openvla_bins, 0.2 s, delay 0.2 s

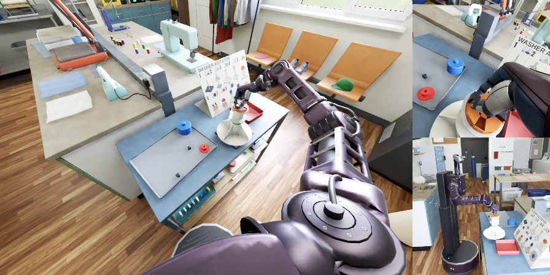R 144 -148 624, -26 77 58, -72 -56 41, 2, tips 13 28 105, 13 49 106, 5 38 54, -8 35 48, -18 34 44. Base. Head -22 51. Camera 1422, 0 -62 -78

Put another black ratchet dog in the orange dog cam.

128 127 128 134 133 124 0 128 128 128 128 128 128 128 128 128 128 128 128 128 128 128 128 128 128 128 128
